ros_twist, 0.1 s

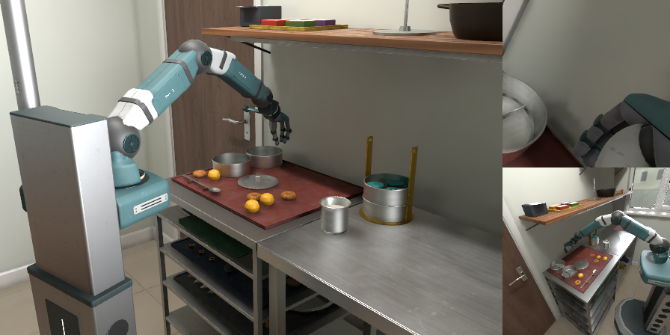R 808 4 141, 12 5 -99, 99 -9 11, 15, tips 15 32 124, 21 62 125, 4 62 125. Base. Camera -692 -980 636, 76 57 -32, 59 -80 -2

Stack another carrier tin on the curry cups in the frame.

twist: {linear: {x: 0.117, y: 0.199, z: -0.075}, angular: {x: 0.06, y: -0.02, z: 0.28}}
gripper: {position: 0.015}
thumb: {thumb_x: 0.000, thumb_y: 0.000, thumb_z: 0.000}
index: {index_x: 0.000, index_y: 0.000, index_z: 0.000}
middle: {middle_x: 0.000, middle_y: 0.000, middle_z: 0.000}
cmd_vel: {linear: {x: 0.000, y: 0.000}, angular: {z: 0.00}}
